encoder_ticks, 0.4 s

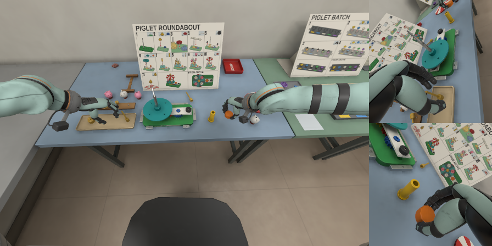R joints 91 73 -97 117 62 -44 71, 513 -184 65, 0 0 -100, 89 46 0, 27, tips 13 19 104, 20 58 105, 6 59 105. L joints 75 100 -76 126 105 -39 7, 443 282 125, 0 0 -100, -71 71 0, 32, tips 13 -17 104, 20 -61 106, 5 -61 105. Torso joints 193. Base. Head 1 46. Camera 168 1 519, 55 1 -84, 2 -100 0
3085,2879,941,3384,2751,1547,2858,27,13,19,104,20,58,105,6,59,105,2896,3191,1182,3478,3244,1607,2124,32,13,-17,104,20,-61,106,5,-61,105,193,0,0,2048,2059,2572

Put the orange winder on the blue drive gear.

3155,2736,980,3358,2824,1373,3044,12,14,32,102,19,51,103,6,52,103,2896,3191,1182,3478,3244,1607,2124,32,14,-17,104,20,-61,106,5,-61,105,193,0,0,2048,2059,2571
